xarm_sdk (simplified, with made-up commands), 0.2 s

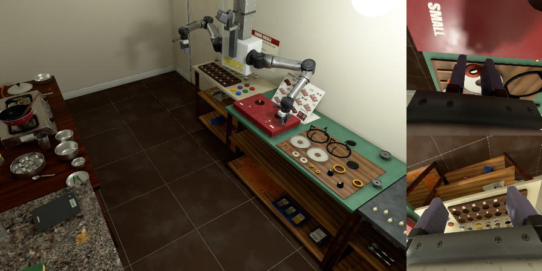R 199 -529 1137, 0 0 -100, -29 -96 0, 94. L 181 627 903, 0 1 -100, -96 27 0, 26. Base. Camera 1768 1506 2165, -51 -58 -63, -75 67 -1
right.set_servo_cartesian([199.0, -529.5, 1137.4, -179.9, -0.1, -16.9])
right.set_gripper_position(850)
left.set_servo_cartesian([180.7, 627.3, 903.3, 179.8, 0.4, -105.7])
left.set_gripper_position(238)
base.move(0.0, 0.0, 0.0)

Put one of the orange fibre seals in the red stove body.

right.set_servo_cartesian([199.2, -529.6, 1137.9, -179.9, -0.1, -16.9])
left.set_servo_cartesian([134.2, 585.8, 920.3, 179.6, 0.0, -108.2])
left.set_gripper_position(186)
base.move(0.0, 0.1, 0.0)
